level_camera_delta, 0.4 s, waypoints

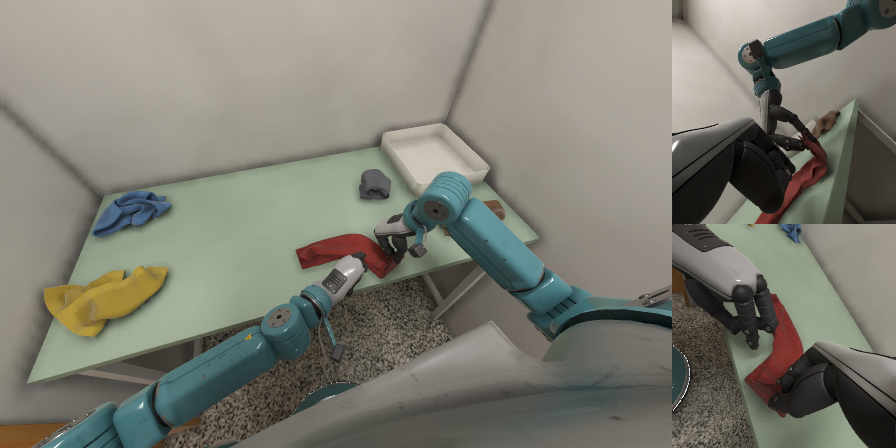R 137 504 295, 21 95 -21, -69 30 66, 0, tips 15 35 125, 21 48 125, 5 48 126. L 62 502 259, 44 73 53, -46 68 -56, 0, tips 21 -44 80, 17 -48 124, 6 -44 75. Base. Head -22 52. Camera 1356, 0 79 62, 100 0 0

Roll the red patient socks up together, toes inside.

R492502508482500481500t502524490i498486493m500492495 L506500494501502499500t500500500i500500500m500500501 B501500500 E501500
